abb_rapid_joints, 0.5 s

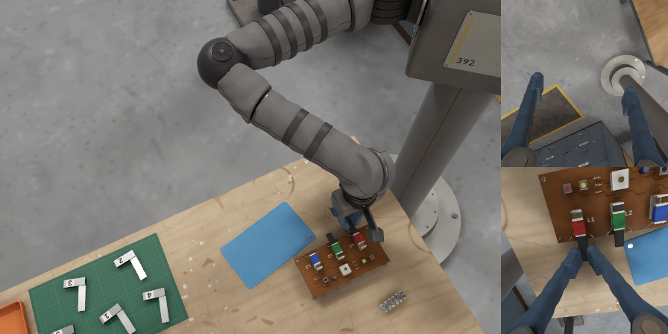R joints 91 50 -102 123 -125 97 3, 420 -199 906, 0 0 -100, 66 -75 0, 9. L joints 107 -10 77 108 26 123 36, 351 531 1147, 0 0 -100, 0 -100 0, 124. Camera 816 -235 1925, -41 -19 -89, -30 95 -7
T_ROB_R: MoveAbsJ [91.1,50.2,-102.0,123.3,-124.9,96.7,2.7], vmax, fine, tool0;
T_ROB_R: g_MoveTo 9.0;
T_ROB_L: MoveAbsJ [107.3,-10.4,77.0,108.0,25.7,123.4,35.7], vmax, fine, tool0;
T_ROB_L: g_MoveTo 124.0;

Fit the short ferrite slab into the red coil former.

T_ROB_R: MoveAbsJ [91.0,49.0,-101.7,122.2,-124.7,96.7,2.7], vmax, fine, tool0;
T_ROB_R: g_MoveTo 0.2;
